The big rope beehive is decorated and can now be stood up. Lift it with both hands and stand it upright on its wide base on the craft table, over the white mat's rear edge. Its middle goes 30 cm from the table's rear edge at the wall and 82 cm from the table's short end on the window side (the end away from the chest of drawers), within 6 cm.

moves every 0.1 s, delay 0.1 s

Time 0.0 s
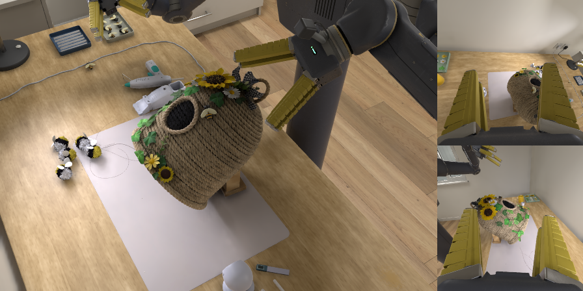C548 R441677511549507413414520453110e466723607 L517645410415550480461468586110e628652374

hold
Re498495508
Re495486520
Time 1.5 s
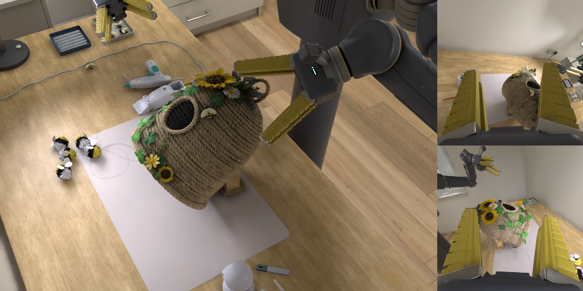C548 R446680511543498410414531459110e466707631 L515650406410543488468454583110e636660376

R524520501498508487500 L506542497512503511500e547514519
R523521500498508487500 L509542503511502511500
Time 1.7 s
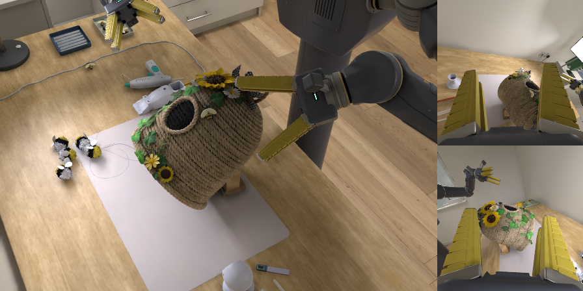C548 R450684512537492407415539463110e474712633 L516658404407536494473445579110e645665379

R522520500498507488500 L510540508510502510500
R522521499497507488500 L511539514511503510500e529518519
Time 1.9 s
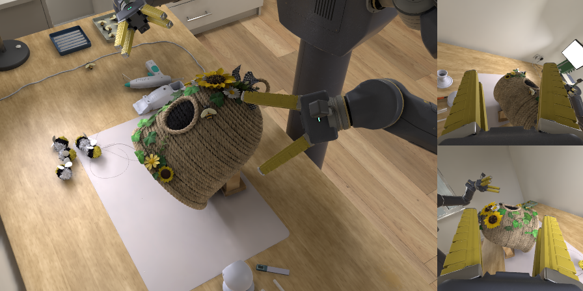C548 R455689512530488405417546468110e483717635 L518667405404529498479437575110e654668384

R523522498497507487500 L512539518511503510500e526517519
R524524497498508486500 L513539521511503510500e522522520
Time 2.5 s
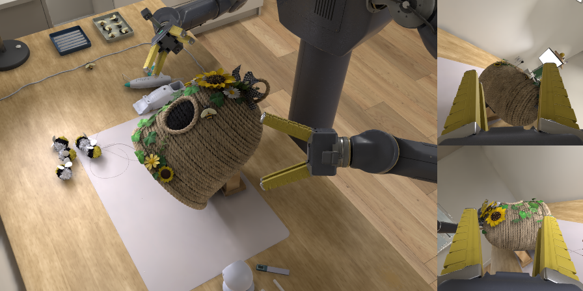C548 R470703510508476403429567478110e514730635 L524692416401506509500418557110e668685397

R525527493498508485500 L503546508512503511500
R523527493497509485500 L502544508513503512500
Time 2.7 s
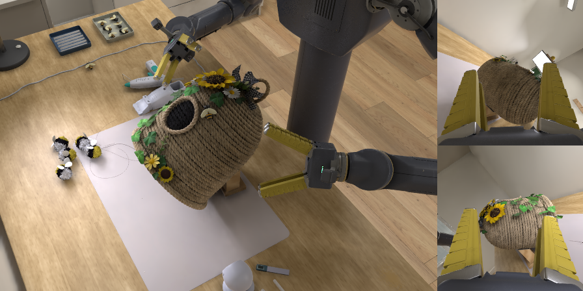C548 R475709509499474403436574481110e526733633 L525702417401497511508413549110e670697406

R521525493497509485500 L501540508513503512500
R518521493498508486500 L500535507513503511500
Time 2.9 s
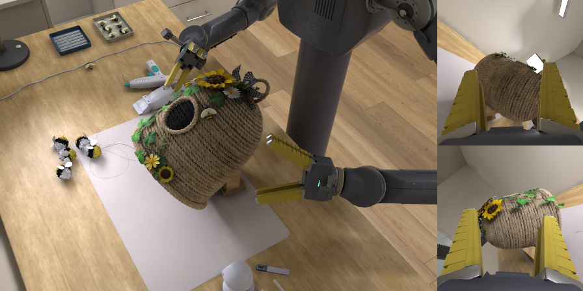C548 R480715507490472404443581483110e539735630 L526711419402487513517410540110e670708415

R514517494498508486500 L500527505513503511500
R511513496498508486500 L500520504511503510500
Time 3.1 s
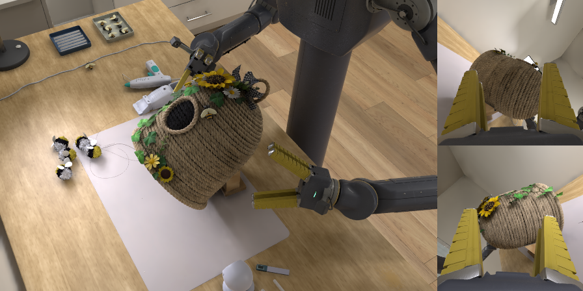C548 R484719506481472406451586484110e550736626 L526718420403478513525408531110e668716423

R507509497498506489500 L499513503509502508500
R504505499499504493500 L499507502506501505500
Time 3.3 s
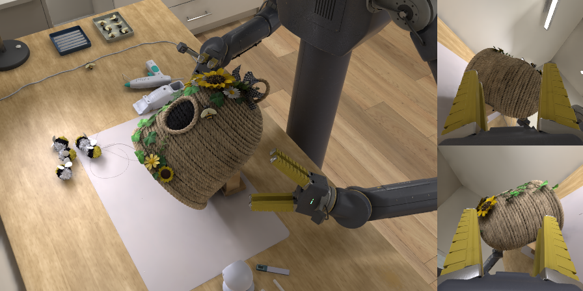C548 R486721505473473408459590485110e559735623 L526722421406470513533408523110e666722428

hold
L500501500
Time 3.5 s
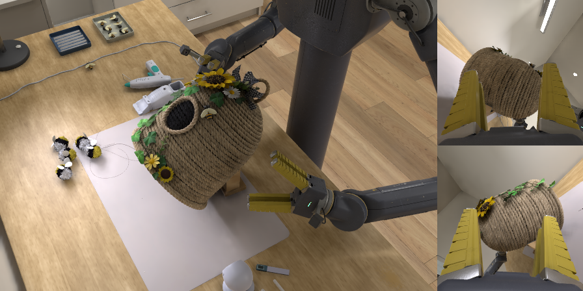C548 R487722505470473409462592486110e563735621 L526723421407466513536409519110e664724430

R499500500 L500500500500500500500
L500500500
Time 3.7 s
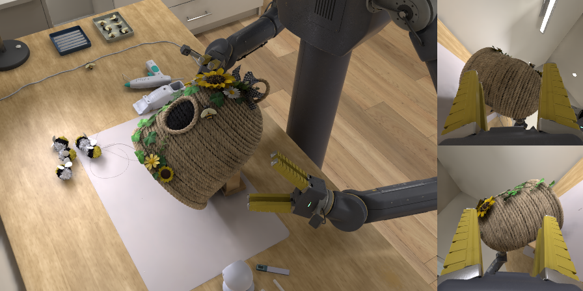C548 R486722505470473408462592486110e564735621 L526723421407466513535409519110e664725430

hold
R498501498 L497501499
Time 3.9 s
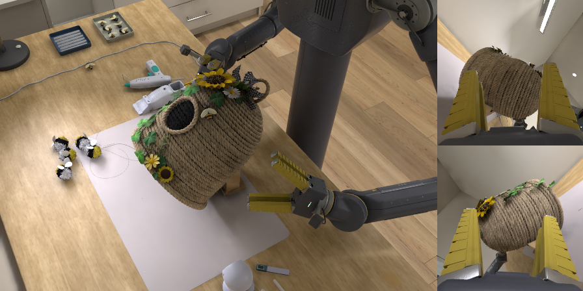C548 R486722505470473408462592486110e564735621 L526723421407466513536409519110e664725431

R494502495 L492502498
R488504490 L485504497
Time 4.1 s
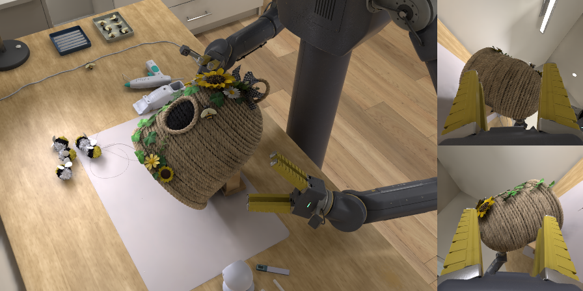C548 R486722504470473408462591486110e563735621 L525723421407466513536409519110e663725430

R483507483 L476506497
R481507477500500499500 L470507500500500499500
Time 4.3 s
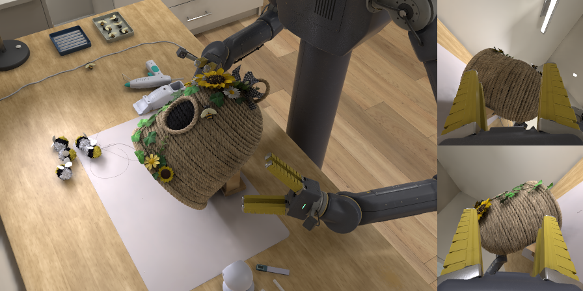C548 R483723502470473408462591486110e560737620 L521724421407466513536409519110e660726430

R486507473 L469506507e473511496
R493505474 L475505511500500499500
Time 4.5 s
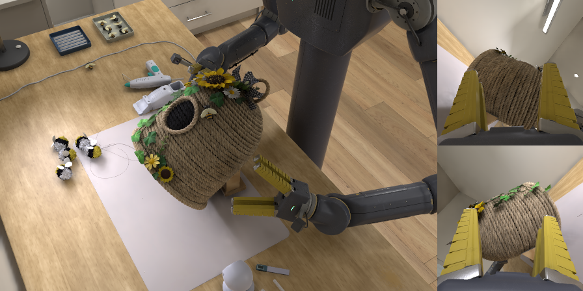C548 R479725496470473409463592486110e555740616 L514725421407466513536409519110e655729429

R499503480 L485503511
R502501487 L492501510
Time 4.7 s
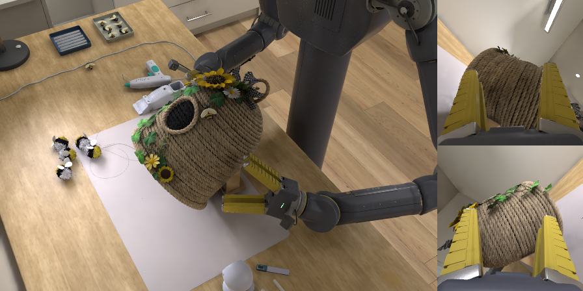C548 R478726491470473409463592485110e552742612 L510726424407467513535408519110e650731429

R504500490 L495500510
R504500490 L495500510
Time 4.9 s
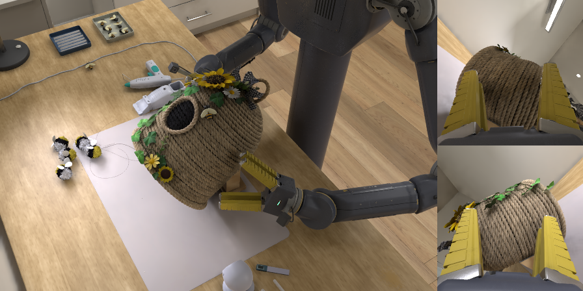C548 R479726488470473409463592486110e551743610 L508726426407467513535408519110e648732430

R505500491 L496500510
R505500492 L497500509
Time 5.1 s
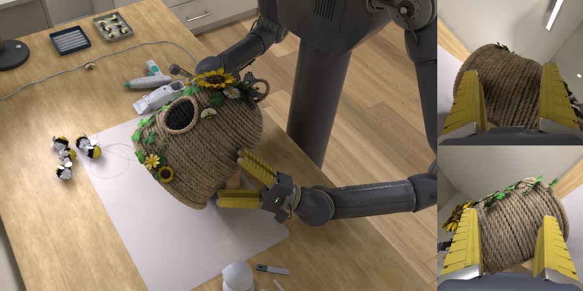C548 R479726487470473409463592486110e551744608 L507727427406467513535408519110e647733431

R505500491 L497500508
R505500490 L496500509
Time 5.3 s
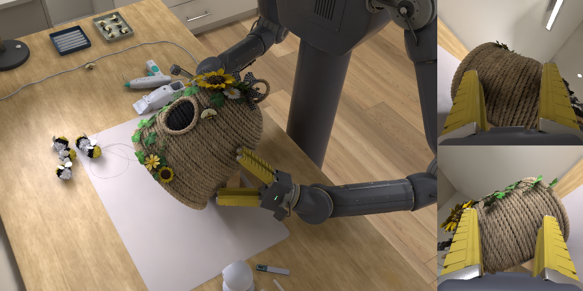C548 R480726486469474409462592486110e551744608 L507726429406467512535408519110e647734432

R505500488 L495500511
R505500488 L495500511
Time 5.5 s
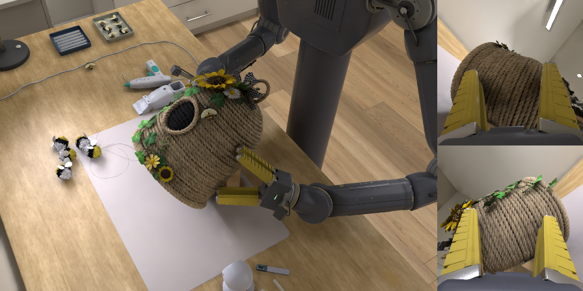C548 R480726485469474409463592486110e551744608 L507726429406467512535408519110e647734433

hold
hold
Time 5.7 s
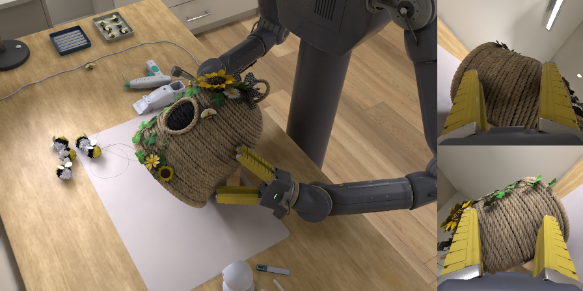C548 R481726484469474409463592486110e551744607 L507727430406467512535408519110e647735434

L496500506500501499500
L496500505
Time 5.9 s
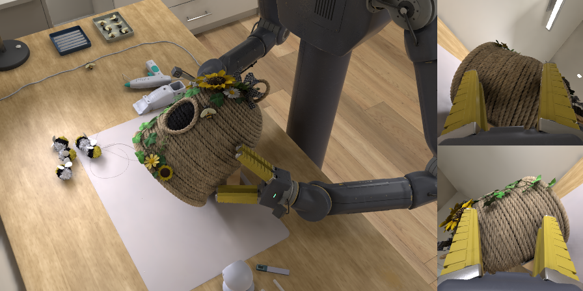C548 R481726484469474409463592486110e551744607 L506727431406467512535408519110e647735434

hold
hold
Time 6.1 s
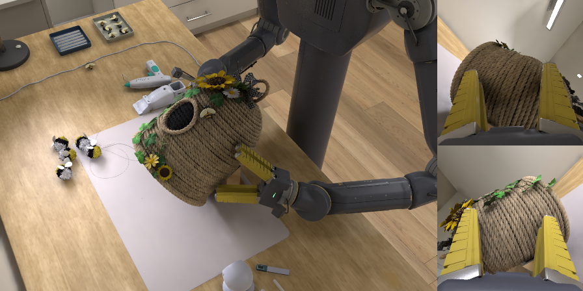C548 R481726483469474408464592486110e551745607 L506727431406467512535408518110e647735433

R503499492501501501500 L496499507499499500500
R504498490501502501500 L495499509498498500500
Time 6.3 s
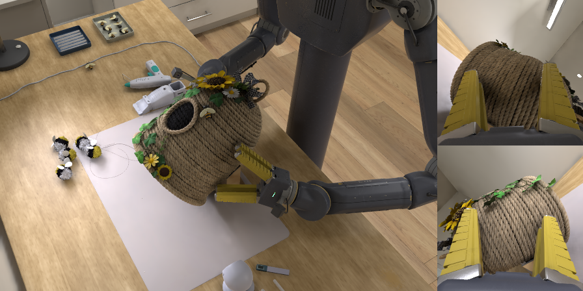C548 R481726483469474408464592486110e551745607 L506727431406467512535408518110e646735433

R505496489501502501500 L495497511
R504493488 L494493512498499499500
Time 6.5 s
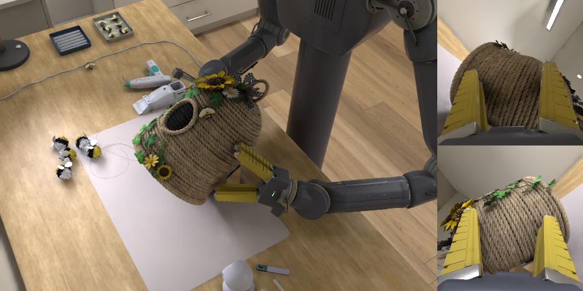C548 R481726482468474409464592486110e551745606 L506727432406467511535408518110e646735435

R503487488502501501500 L493486512
R503481488 L492480511498500498500
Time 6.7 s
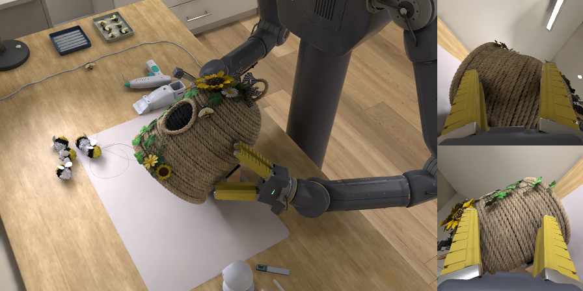C548 R482725482468474409464592486109e551745606 L505726432406467511535408519110e646736435

R501476486502500500500 L490476510499500497500
R499474486502500498500 L488475508500500496500
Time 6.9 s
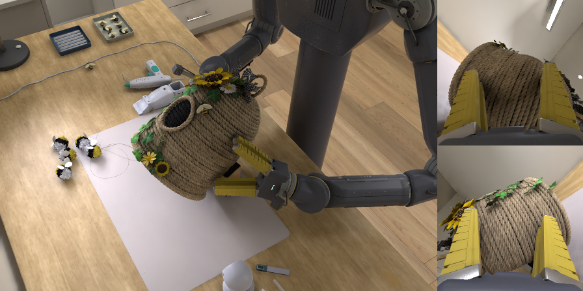C548 R481721481467475409465593487108e546745608 L505721433406468511534408519109e646735434

R496476486503500497500 L485476508501500495500
R494480486503500496500 L483478506501500494500
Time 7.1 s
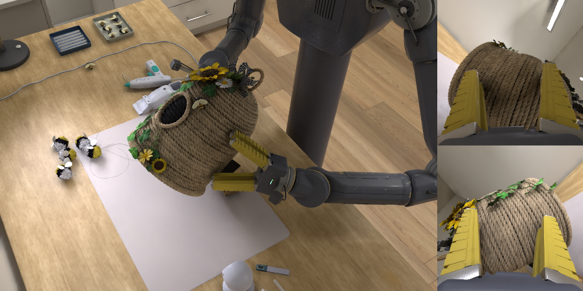C548 R480716479466477409467594489110e528743614 L503716433405471511531407518110e646734432

R492484486503500496500 L483482505502500494500
R494488486503500496500 L484485505502500495500
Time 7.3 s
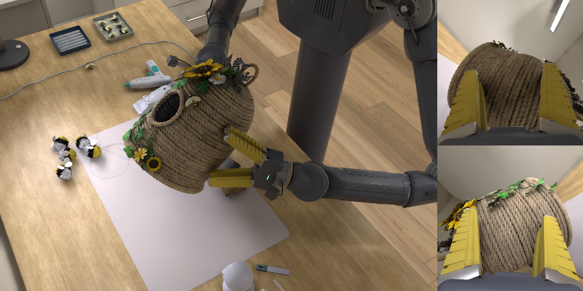C548 R478712478466481408471595491110e508739617 L500713432404474510527405517110e644733428

R496492487 L487490507501500496500
R499495489501500499500 L490493508500500497500
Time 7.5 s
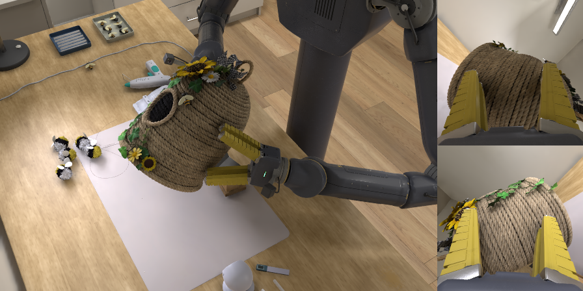C548 R476710477465483408474596493110e499737616 L498711431403477510524404515110e642732425

R502497491501500500500 L494496509500500498500
hold
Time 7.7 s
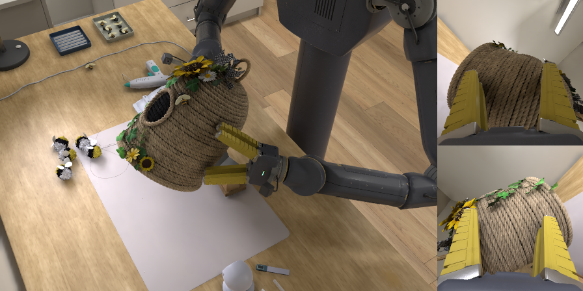C548 R475709476465484408475597493109e496736615 L497710431403479510523404515110e640731424

hold
hold
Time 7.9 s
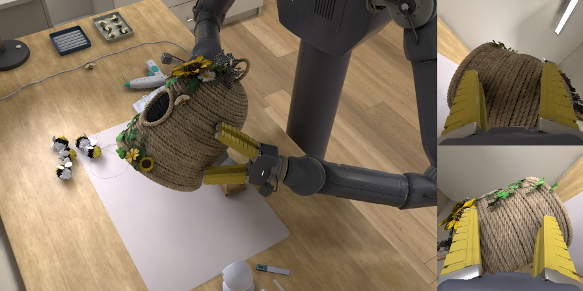C548 R475709476466484407475597493109e495736615 L497710431403479510522404515110e640731423

R500499488501500500500 L492498506500500498500
R497499483502500498500 L489498502501499497500
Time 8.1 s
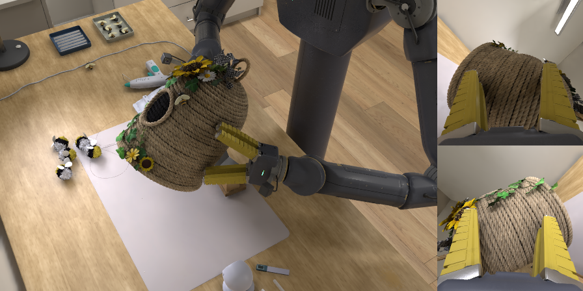C548 R475709476466484407476597493109e495736615 L497710431403479510522404515110e640731423

R491499476503499496500 L485498495502499494500
R486500469504499493500 L481499489504498491500
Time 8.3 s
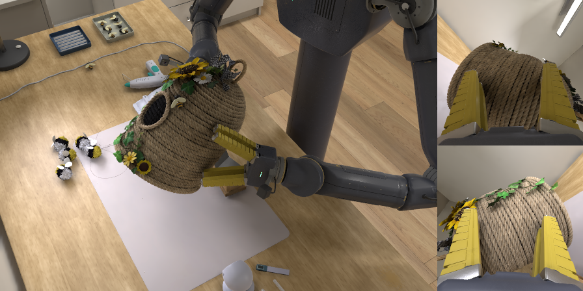C548 R473709474466486407478597494110e492736614 L495710429402481509520403513110e639730422

R480503462506498489500 L476502483506497487500
R478506460508496487500 L474505480507497485500
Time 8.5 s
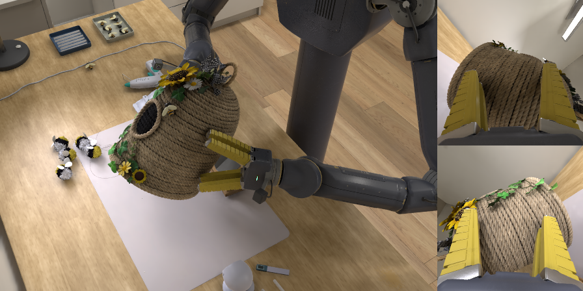C548 R469710468466492406485599497109e486734609 L492710424401488507513401511110e637728418

R478508460508496486500 L474507480508497484500
R480510461509496485500 L476509481509497484500e473482475
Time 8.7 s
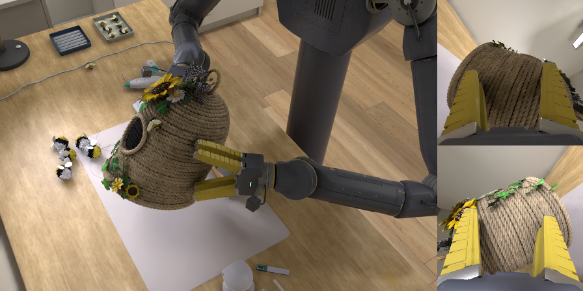C548 R463712461469500405496600502109e475731603 L487712418400498504502400506110e633723411

R482511463509496485500 L478510483509496484500e473483478
R482513464509496485500 L478511485509496484500e472482479
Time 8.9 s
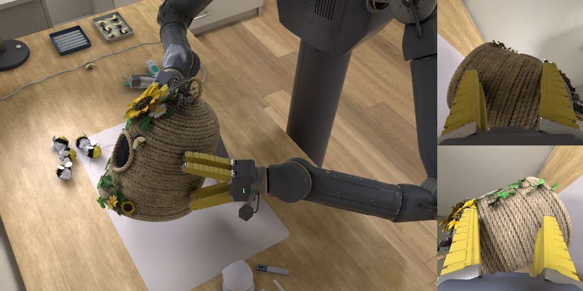C548 R458715455472510405507599508109e466727597 L483715412400510502490400499110e629719405

R484515466508495485500 L478513486510497484500e471481480
R485516467509495485500 L479515487510497485500e471482482
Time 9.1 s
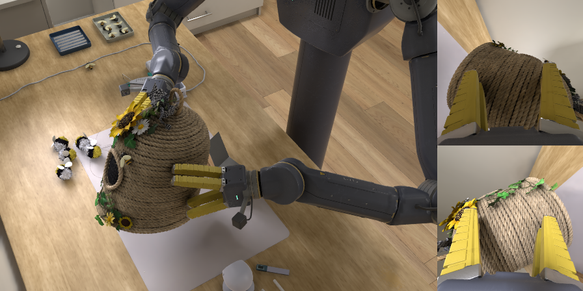C548 R453718449476518405518597514109e459722591 L480718407402521499479402493110e624714400

R485519467509495485500 L479518487511497485500e470483485
R486521468509496486500 L480521487511497486500e470485488
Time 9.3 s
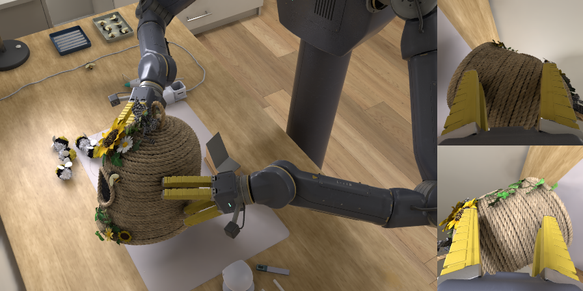C548 R449722443482527406528594522109e452716586 L476722402405532499469406485110e619709395

R488525471507497489500 L480525489509497489500e472491493
R492526474504497492500 L482527492507497493500
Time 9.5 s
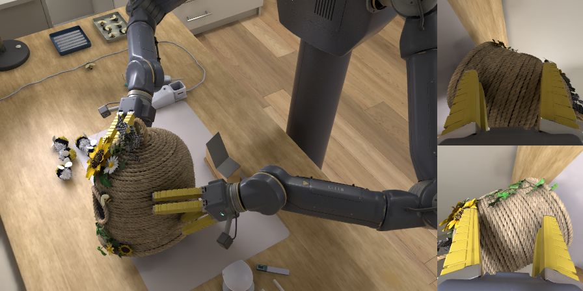C548 R444728438487535407536589528110e446710581 L473727398409541499460411478110e614705392

R498522481502498495500 L487522498504499497500
R503514487 L490514503
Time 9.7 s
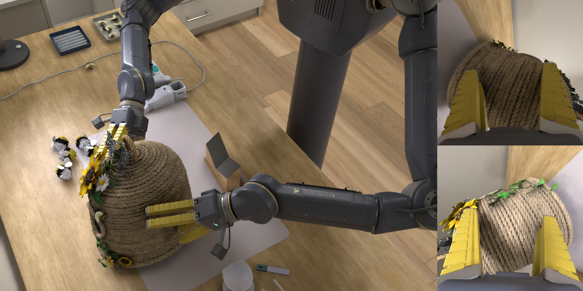C548 R441734435491539408540586532110e443707576 L471733395411546499456414474110e610704391

R506509491 L493510507
R507508492 L493509508501500501500
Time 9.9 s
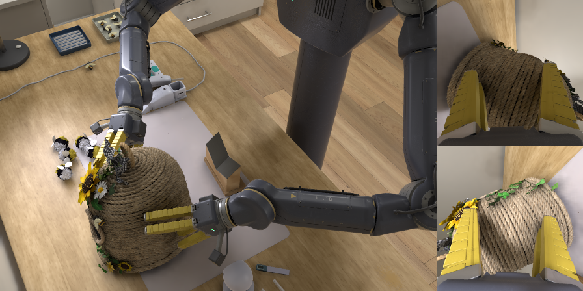C548 R441737434491539408541586532110e442707574 L470736394411546500455414474110e609703391

R507506492 L494506509
R507504493 L494504509
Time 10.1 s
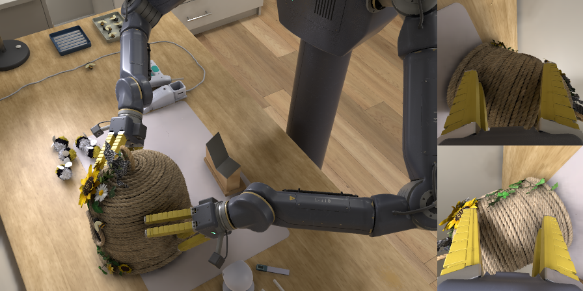C548 R441739434491539408540586532110e443708574 L470738393411546499455414474110e609704391

R506505493 L493505510
R506506493 L493505509
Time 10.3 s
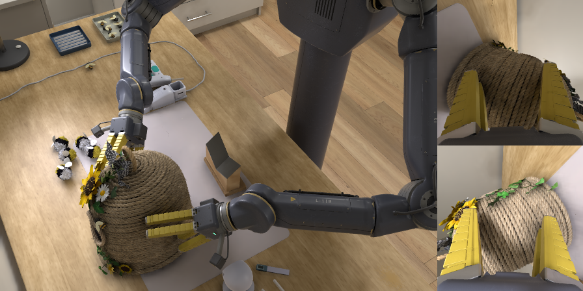C548 R441739434491539408540586532110e443708574 L471739393411546499456414475110e609705392

R505505492 L492504509
hold
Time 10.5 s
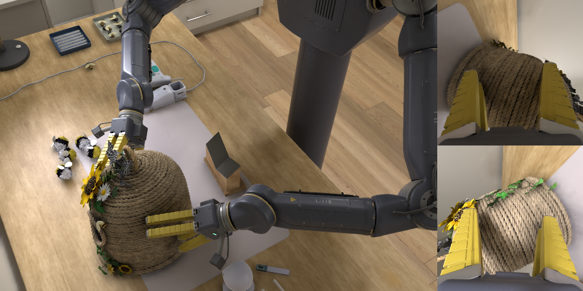C548 R441740434491538408540586532110e444708574 L471739394411545499456414475110e609705392

hold
hold
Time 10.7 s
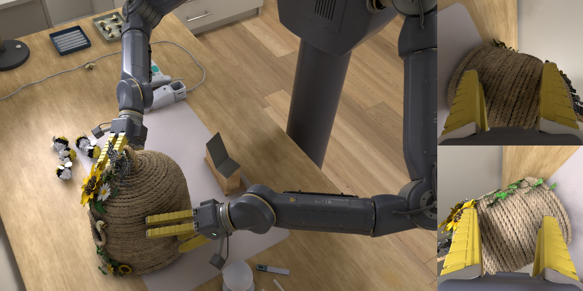C548 R441740434491538408540586532110e444709574 L471739394411546500456414475110e609705392

R504503496 L495503506
R501503500 L498503501
